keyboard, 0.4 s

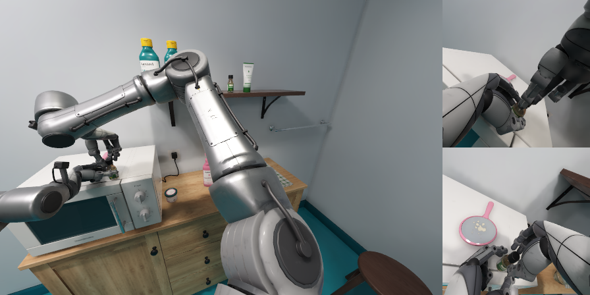R -424 274 490, 0 100 0, 2 0 100, 32, tips 15 27 134, 26 75 136, 7 75 135, -11 43 71. L -428 314 488, 47 33 81, 86 0 -50, 33, tips 15 -26 134, 25 -74 136, 6 -76 135, -11 -43 72. Camera 1425, 0 41 91, 100 0 0

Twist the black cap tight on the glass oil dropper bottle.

L> d1 r1 x20 thumb 1 -13 -3 index -1 6 -2 middle 0 5 -2 ring 0 0 -2
